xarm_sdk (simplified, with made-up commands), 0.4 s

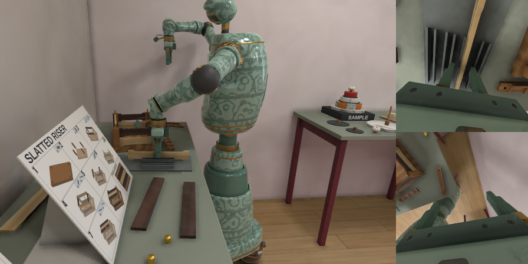R 361 -343 372, 0 -1 -100, -1 -100 1, 110. L 334 345 40, 0 0 -100, 6 -100 0, 36. Base. Camera 181 1414 485, -1 -95 -31, -100 0 4
right.set_servo_cartesian([361.2, -343.2, 371.9, 179.5, 0.2, -0.6])
right.set_gripper_position(850)
left.set_servo_cartesian([334.0, 345.1, 40.2, -180.0, 0.1, 3.4])
left.set_gripper_position(282)
base.move(0.0, 0.0, 0.0)

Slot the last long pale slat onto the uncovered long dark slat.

right.set_servo_cartesian([361.4, -343.4, 371.7, 179.5, 0.2, -0.6])
left.set_servo_cartesian([333.2, 345.6, 39.3, -180.0, 0.1, 3.5])
left.set_gripper_position(4)
